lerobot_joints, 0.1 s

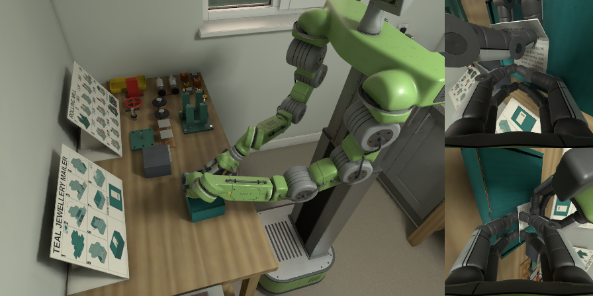R joints -35 -40 62 85 1 -84 58, 491 -19 950, 68 3 -73, 73 2 68, 0, tips 18 -7 146, 18 6 147, -18 7 147, -18 -7 146. L joints -7 -1 49 55 72 -103 -49, 568 -26 941, 16 -66 -73, 8 75 -66, 0, tips 18 2 142, 18 -9 147, -18 -6 146, -18 6 146. Torso joints 762. Base. Camera 665 683 1893, -21 -66 -72, -96 27 4
{"right_j1.pos": -35.4, "right_j2.pos": -39.5, "right_j3.pos": 61.9, "right_j4.pos": 84.9, "right_j5.pos": 1.0, "right_j6.pos": -83.6, "right_j7.pos": 58.1, "right_grip.pos": 0, "right_thumb_x.pos": 18.0, "right_thumb_y.pos": -7.3, "right_thumb_z.pos": 146.2, "right_index_x.pos": 18.4, "right_index_y.pos": 6.2, "right_index_z.pos": 146.9, "right_middle_x.pos": -18.4, "right_middle_y.pos": 7.0, "right_middle_z.pos": 146.6, "right_ring_x.pos": -18.4, "right_ring_y.pos": -6.6, "right_ring_z.pos": 146.5, "left_j1.pos": -7.3, "left_j2.pos": -1.0, "left_j3.pos": 48.9, "left_j4.pos": 54.5, "left_j5.pos": 72.0, "left_j6.pos": -103.3, "left_j7.pos": -48.8, "left_grip.pos": 0, "left_thumb_x.pos": 18.0, "left_thumb_y.pos": 2.5, "left_thumb_z.pos": 141.9, "left_index_x.pos": 18.4, "left_index_y.pos": -8.6, "left_index_z.pos": 146.7, "left_middle_x.pos": -18.4, "left_middle_y.pos": -6.4, "left_middle_z.pos": 145.9, "left_ring_x.pos": -18.4, "left_ring_y.pos": 5.9, "left_ring_z.pos": 145.7, "t1.pos": 762.4, "forward.pos": 0.0, "left.pos": 0.0, "turn_left.pos": 0.0}

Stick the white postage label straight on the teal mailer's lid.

{"right_j1.pos": -36.3, "right_j2.pos": -40.2, "right_j3.pos": 60.1, "right_j4.pos": 86.5, "right_j5.pos": -3.4, "right_j6.pos": -79.3, "right_j7.pos": 58.5, "right_grip.pos": 0, "right_thumb_x.pos": 18.0, "right_thumb_y.pos": -9.3, "right_thumb_z.pos": 146.2, "right_index_x.pos": 18.4, "right_index_y.pos": 8.2, "right_index_z.pos": 146.9, "right_middle_x.pos": -18.4, "right_middle_y.pos": 9.0, "right_middle_z.pos": 146.6, "right_ring_x.pos": -18.4, "right_ring_y.pos": -8.6, "right_ring_z.pos": 146.5, "left_j1.pos": -7.5, "left_j2.pos": -1.0, "left_j3.pos": 48.2, "left_j4.pos": 54.5, "left_j5.pos": 71.5, "left_j6.pos": -102.5, "left_j7.pos": -49.5, "left_grip.pos": 0, "left_thumb_x.pos": 17.9, "left_thumb_y.pos": 6.1, "left_thumb_z.pos": 143.7, "left_index_x.pos": 18.4, "left_index_y.pos": -1.2, "left_index_z.pos": 143.9, "left_middle_x.pos": -18.4, "left_middle_y.pos": -1.3, "left_middle_z.pos": 143.8, "left_ring_x.pos": -18.4, "left_ring_y.pos": 1.3, "left_ring_z.pos": 143.8, "t1.pos": 762.0, "forward.pos": -0.2, "left.pos": 0.0, "turn_left.pos": 0.0}
